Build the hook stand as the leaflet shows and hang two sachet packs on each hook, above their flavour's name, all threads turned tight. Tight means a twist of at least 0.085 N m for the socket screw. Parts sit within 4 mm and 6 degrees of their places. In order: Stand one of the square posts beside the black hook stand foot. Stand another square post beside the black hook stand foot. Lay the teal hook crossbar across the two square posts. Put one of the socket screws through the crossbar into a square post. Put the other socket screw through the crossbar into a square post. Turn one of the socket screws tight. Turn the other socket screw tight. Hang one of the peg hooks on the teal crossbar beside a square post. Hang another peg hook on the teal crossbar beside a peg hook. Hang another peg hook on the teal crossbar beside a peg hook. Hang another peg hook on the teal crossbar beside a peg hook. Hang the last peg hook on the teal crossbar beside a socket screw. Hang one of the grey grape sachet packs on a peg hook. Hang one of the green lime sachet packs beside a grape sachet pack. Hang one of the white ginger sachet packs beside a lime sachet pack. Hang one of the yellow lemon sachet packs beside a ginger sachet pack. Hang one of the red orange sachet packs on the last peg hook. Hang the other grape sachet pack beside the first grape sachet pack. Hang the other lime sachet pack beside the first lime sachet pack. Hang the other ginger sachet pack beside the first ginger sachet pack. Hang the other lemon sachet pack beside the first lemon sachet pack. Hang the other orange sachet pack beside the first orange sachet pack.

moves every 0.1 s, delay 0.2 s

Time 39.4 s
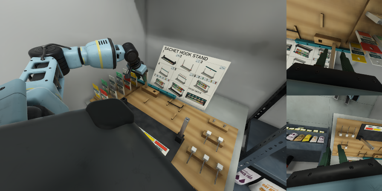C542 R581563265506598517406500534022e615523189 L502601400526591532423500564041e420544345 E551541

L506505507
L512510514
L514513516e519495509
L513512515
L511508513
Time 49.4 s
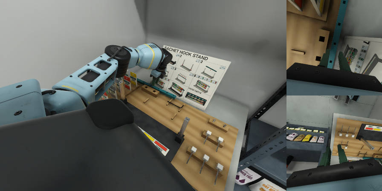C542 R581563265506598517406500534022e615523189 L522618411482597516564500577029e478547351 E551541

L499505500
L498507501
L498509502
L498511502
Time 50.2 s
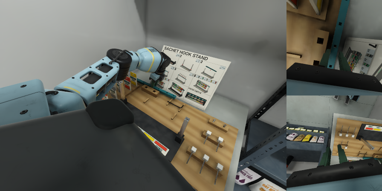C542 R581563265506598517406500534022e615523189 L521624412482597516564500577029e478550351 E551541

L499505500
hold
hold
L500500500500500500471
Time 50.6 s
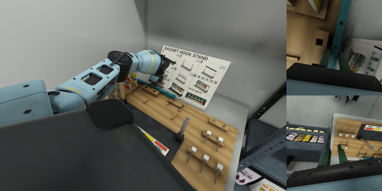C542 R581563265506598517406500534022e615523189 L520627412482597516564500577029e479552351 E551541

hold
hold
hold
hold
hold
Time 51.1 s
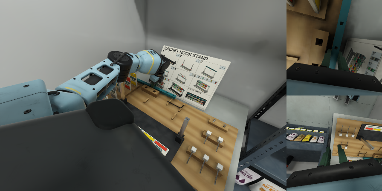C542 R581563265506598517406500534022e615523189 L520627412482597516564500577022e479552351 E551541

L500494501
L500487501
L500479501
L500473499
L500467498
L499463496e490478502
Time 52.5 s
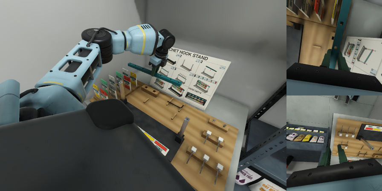C542 R581563265506598517406500534022e615523189 L519590400481597517564499577022e463533352 E551541

L495481460
L495489456
L495495454
L495498454
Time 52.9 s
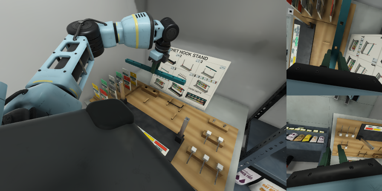C542 R581563265506598517406500534022e615523189 L517578384481597517564499577022e455527351 E551541

L495500454
L495501454e494497500
L495500454e497496499
L495500454e500496500
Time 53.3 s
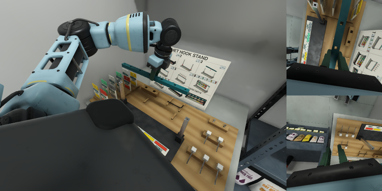C542 R581563265506598517406500534022e615523189 L515577365481597517564499577022e449527351 E551541

L495503456500500501500e502497500
L496506461e505498501
L498512475e504502502
L500516489e503503502
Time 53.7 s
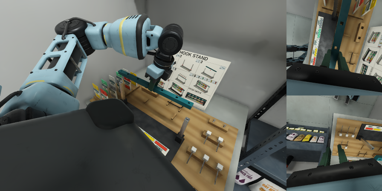C542 R581563265506598517406500534022e615523189 L513578346480596518564499577022e449526351 E551541

L500512497
hold
hold
hold
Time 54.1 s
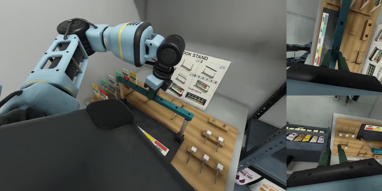C542 R581563265506598517406500534022e615523189 L512583339480596517564500577022e450526351 E551541

L500502500499500500500
L500505500499500501500
L500506500
L501505500
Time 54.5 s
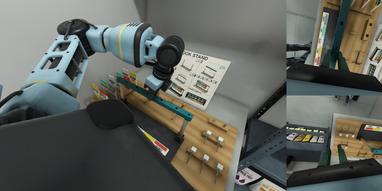C542 R581563265506598517406500534022e615523189 L512584339480597516564501577022e450527351 E551541

hold
hold
hold
L500501500499500500514
hold
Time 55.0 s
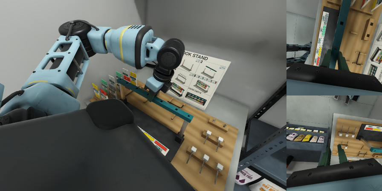C542 R581563265506598517406500534022e615523189 L513585339479596516564501577022e450527351 E551541

hold
L500498499
L501490498
L504479497
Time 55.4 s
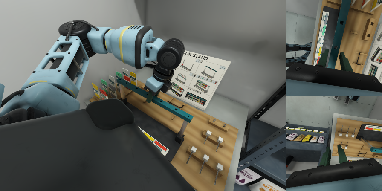C542 R581563265506598517406500534022e615523189 L513585339479597516564501577036e450528351 E551541

L504468497
L502464498
L500476499
L500492500
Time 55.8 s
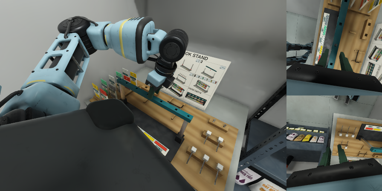C542 R581563265506598517406500534022e615523189 L514577338480597515564501577036e451525350 E551541

hold
hold
L500500500 B500500501
B500500511
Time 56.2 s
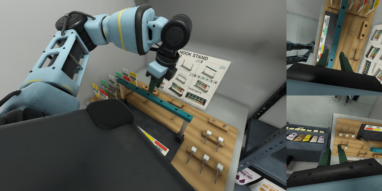C542 R581563265506598517406500534022e615523189 L514571337479597515564501577036e451522350 E551541

B500501528
B499502545
B499502554
B500502552
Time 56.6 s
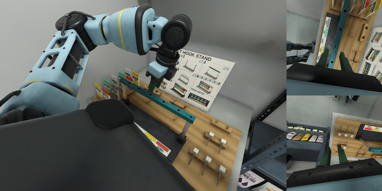C542 R581563265506598517406500534022e614523189 L514571337479597516564501577036e451522350 E551541

B500502541
B500501524
hold
hold
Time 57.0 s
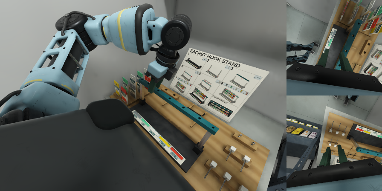C542 R581563265506598517406500534022e615523189 L514571337480597515564501577036e452522350 E551541

hold
hold
hold
L520506495499496496487
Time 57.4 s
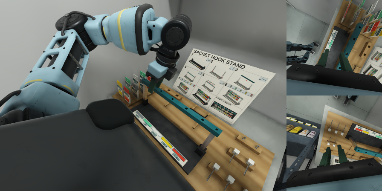C542 R581563265506598517406500534022e615523189 L514571337479597515564501577036e451522350 E551541

L542513489498492493500
L551516487497491492500
L551515488497491492500
L549515489497491491500e535500496
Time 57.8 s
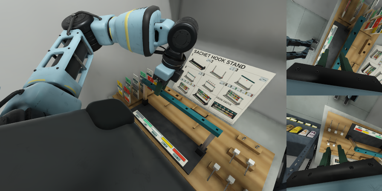C542 R581563265506598517406500534022e615523189 L523573335483598513559499581036e458522350 E551541

L549515488497491490500
L549514488497491490500
L550514488497491491500
L551515488497490491500
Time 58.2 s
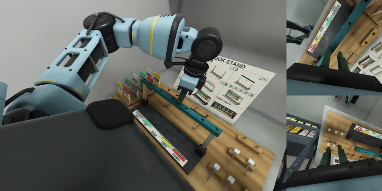C542 R581562264506598517406500534022e615523189 L544580330494600507548497588023e474523349 E551541

L551517488497490491500
L550515489498491491500e533508488
L550514489498491491500e530508487
L550514489497491490500e531510486
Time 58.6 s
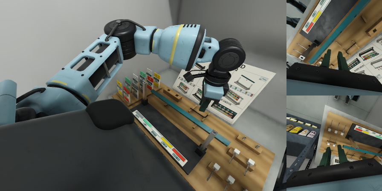C542 R581562264506598517406500534022e614523189 L565586325506600503534496594023e488527345 E551541

L550515489497491490500
L550515489498490491500
L550513489498490491500
L550514489497491491500
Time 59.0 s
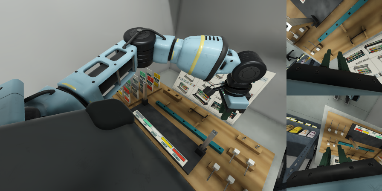C542 R581563265506598517406500534022e615523189 L587592320518598501521496598023e503531339 E551541

L549515489497491491500e530515475
L547519490498491491500e528516473
L541525492498492492500e525521473
L526537495499495495500e517525480
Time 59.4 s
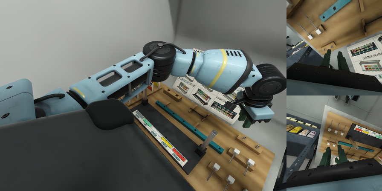C542 R581562265506598517406500534022e615523189 L608599315530595500506498600023e516538329 E551541

L512543499500498497500
L503530501
hold
hold
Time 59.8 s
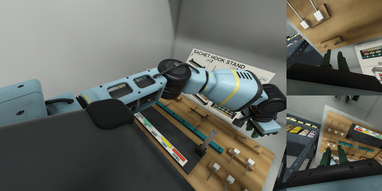C542 R581563265506598517406500534022e615523189 L620614312537593501499500600023e524549320 E551541

hold
L499508501
L499515501
L499516501
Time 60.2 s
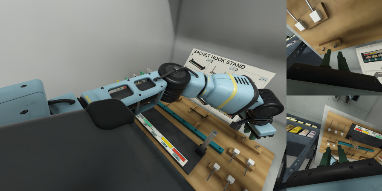C542 R581563265506598517406500534022e615523189 L620616313537593501499499600023e525550320 E551541

L500512500
L500507500
L500504500
hold
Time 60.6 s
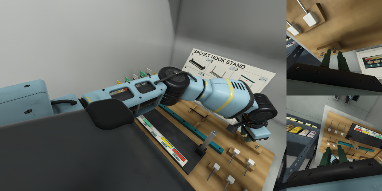C542 R581563265506598517406500534022e615523189 L620622313537593501499499600023e525554319 E551541

L500501500
L500500500500500500478
hold
L500500500
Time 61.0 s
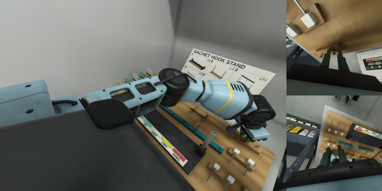C542 R581563265506598517406500534022e615523189 L620623313537593501499499600023e525554319 E551541

hold
hold
hold
L500492500
L499482500
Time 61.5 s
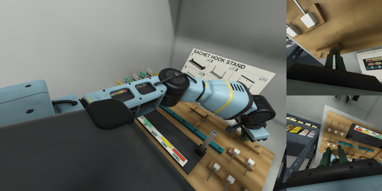C542 R581563265506598517406500534022e615523189 L620623313537593501499499600009e525554319 E551541

L496468502e494479510
L490459505e490472515
L483454508e483470520
L478454510e478472522
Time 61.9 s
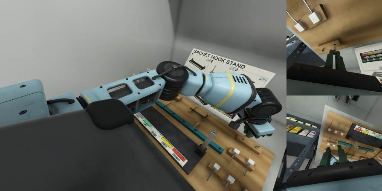C542 R581563265506598517406500534022e615523189 L619613313538593501499499600009e523550321 E551541

L476456512e477474521
L476457512e477476518
L476456512e477476516
L476455512e476476514
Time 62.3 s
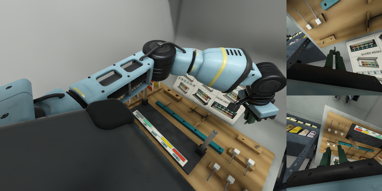C542 R581563265506598517406500534022e615523189 L609593318538593501498499600009e515537330 E551541

L472460513500499501500e474480514
L469462516500498500500e472480514
L464472519500496501500
L459481522500493501500
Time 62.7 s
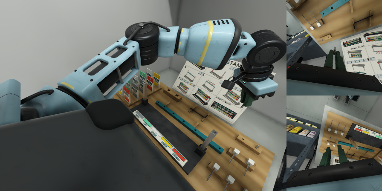C542 R581562265506598517406500534022e615523189 L598574324538593502498499600009e504527337 E551541

L456489523500491500500
R502502502500501500500 L454496524500491500500e455496516
R515512513502505498500 L453500524500491501500
R529523524504510497500 L453500524500490501500
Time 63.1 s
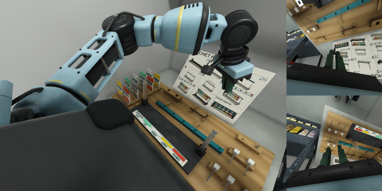C542 R581563265506598517406500534022e615523189 L580567333537593506487499599009e487523345 E551541

R536529530505512497500 L454501525500490501500
R537529531505512496500 L454500525500490501500
R537530530505512496500 L454500524500490500500e455504504
R537529530506512496500 L453500524500490500500
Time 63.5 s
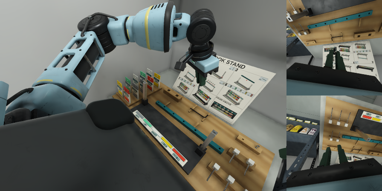C542 R593573275513597521412501547022e615528192 L560567343536593511473499596009e467524350 E551541

R537529530506513496500e497514515 L453500524500490501500
R536528530506513496500e495512518 L454499524501490501500
R537529530505512496500 L454500525501490501500
R537531530505512496500 L453502524500490501500
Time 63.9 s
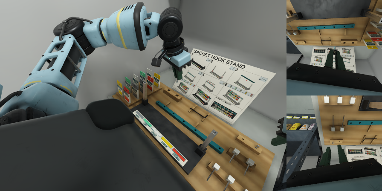C542 R609585288522594525422502563022e615535198 L539567354533593517458499591009e447527351 E551541

R534532528505511496500 L453500524500490500500
R529537524505510497500 L454500524501490500500
R519544516504507498500 L457503522501491501500
R509547507 L463508518500492501500
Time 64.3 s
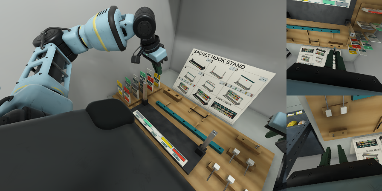C542 R624599300531591526434501575022e612543208 L519567364530593522445498584009e430533348 E551541

R503531502 L478515511500495500500
R501511501 L492519505
L499513501
hold
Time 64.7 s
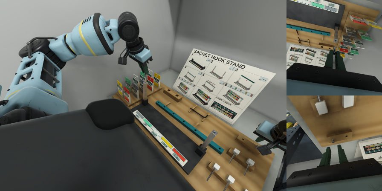C542 R628614303533590527437499578022e609552212 L506572371528593525437497578009e418540343 E551541

L500501500
hold
L500500500
hold
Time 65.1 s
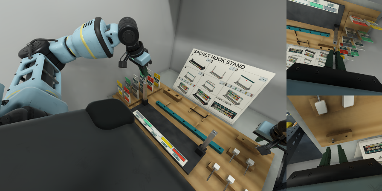C542 R628614303533590527437499578022e609552212 L506574371528593525438497578009e417541343 E551541

L501499500
hold
L501500500
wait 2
R493481503500502502500 L500487500
R486465506500505504514 L500475500
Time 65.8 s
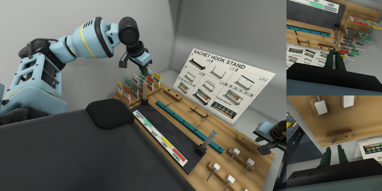C542 R628614303533590527437499578022e609552212 L506574371528593525438497578009e417541343 E551541

R481470507501509508500 L499469499
R480489506501512512500 L499473500500499501500
R481498506501513513500 L501483500
R481500507501513513500 L501494500
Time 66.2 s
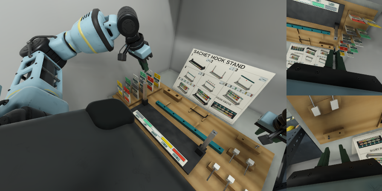C542 R623604305529592526443495582036e608548214 L506565371528593525438497578009e419539344 E551541

R481501507502513513500
R481500507502513513500
R482501506501513513500
R481501506501513513500
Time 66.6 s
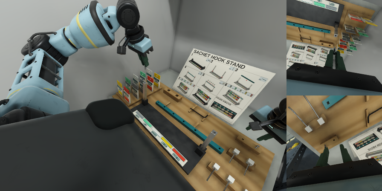C542 R614604308515596523463483591036e606549218 L506561371527593526437497578009e420537344 E551541

R481501507502513513500
R481500507502513513500
R481501506501513513500
R481500507501513514500
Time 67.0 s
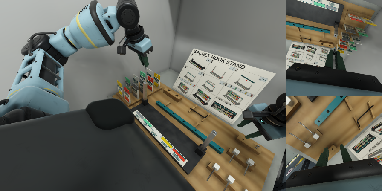C542 R606604311500597524486476596036e604551221 L506561371527593526437497578009e420537344 E551541

R481500508502512513500
R481500508502513513500
R481500507501513513500
R482499507502513513500
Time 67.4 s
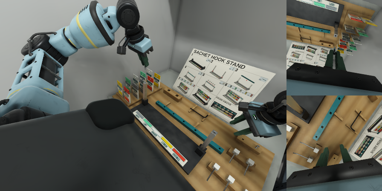C542 R598604314486595527509474596036e602554222 L506561371527593526437497578009e420537344 E551541

R481500507502513513500
R482500508501513513500
R482499508501513514500
R482499508502513514500
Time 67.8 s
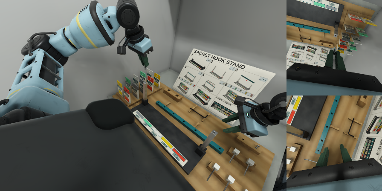C542 R590604317474590534533476591036e602558222 L506561371527593526437497578009e420537344 E551541

R482499508502513513500
R482500508502513513500
R481500508502513513500
R481503509501513513500
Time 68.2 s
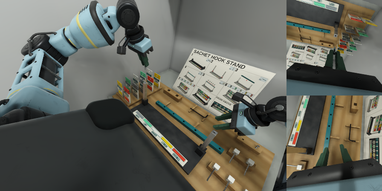C542 R582603321463583542555483582036e601563221 L506561371527593526437497578009e420537344 E551541

R478509510501513513500
R476518511502512512500
R476532509502507508500
R480540508501503504500
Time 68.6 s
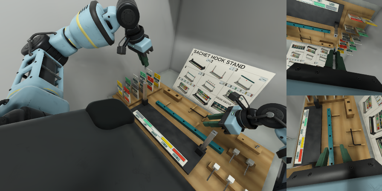C542 R574605325457574551572494569036e600569220 L506561371527593526437497578009e420537344 E551541

R488528505500501501500
hold
R500500500
hold
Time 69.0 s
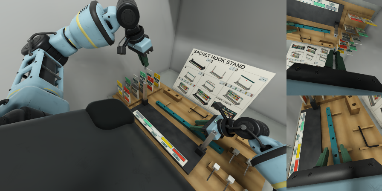C542 R565618328455570555577499564036e596578221 L506561371527593526437497578009e420537344 E551541

hold
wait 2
L500501501
hold
hold
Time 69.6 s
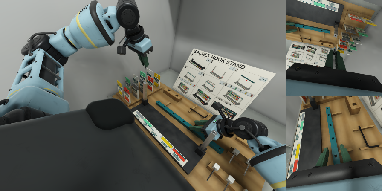C542 R565619328455570555577499564036e596578221 L506561371527593526437497578009e420537344 E551541

hold
R497505503
R493511506
R491512508499500500500
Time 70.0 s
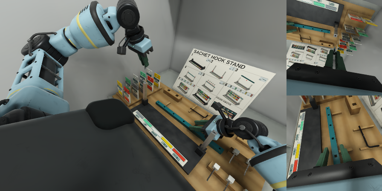C542 R565619328455570555577499564036e596578221 L506561371527593526437497578009e420537344 E551541

R493511508
R493510507
R494510506
R496506505
